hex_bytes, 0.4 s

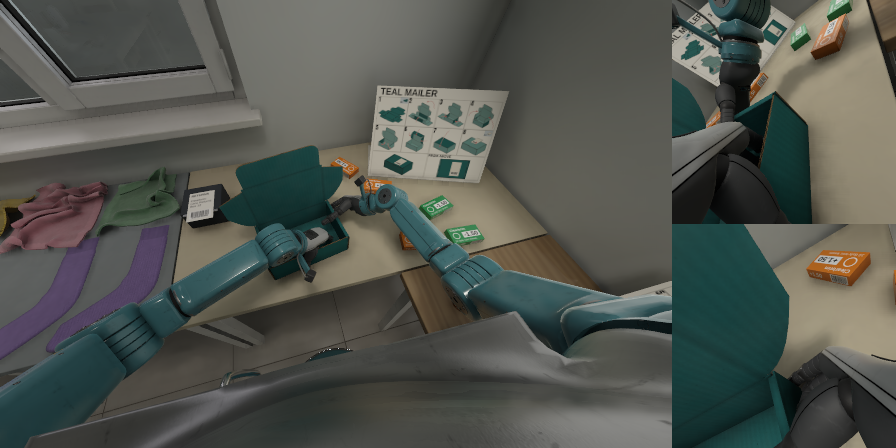R -34 574 428, -87 39 -29, -3 55 83, 61, tips 13 -4 125, 15 100 125, 6 43 74. L -53 601 305, -1 100 0, -56 0 -83, 71, tips 16 7 123, 16 -114 120, 6 -43 74. Base. Head -13 56. Camera 617, 0 82 57, 100 0 0

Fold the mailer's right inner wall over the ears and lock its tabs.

87D7F55D985C7947AE88D8137E28008008008008008008007F78138187F77F57F64F680080080080183F8168008008007FE803803800800
